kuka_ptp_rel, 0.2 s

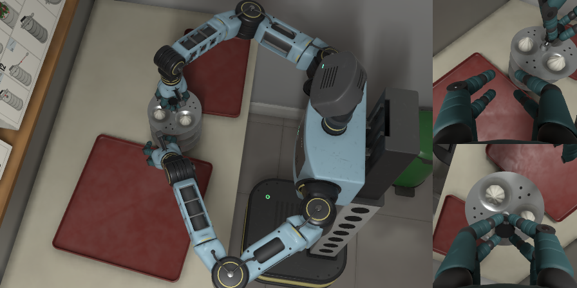R joints 98 29 -83 83 -85 101 -158, 519 -117 971, 0 0 -100, 84 54 0, 5, tips 19 -9 130, 19 12 130, -19 14 131, -19 -14 131. L joints 84 48 -83 110 -99 46 -82, 539 35 950, 42 -61 -67, -82 -57 0, 28, tips 19 22 131, 19 -22 131, -19 -23 131, -19 23 131. Torso joints 609. Base. Camera 305 699 2390, 4 -44 -90, -99 -14 3

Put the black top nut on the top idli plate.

R: PTP_REL {A1 -0.58, A2 0.16, A3 -0.29, A4 0.25, A5 -0.42, A6 -0.63, A7 -0.01}
R: GRIP(0.0)
L: GRIP(28.2)
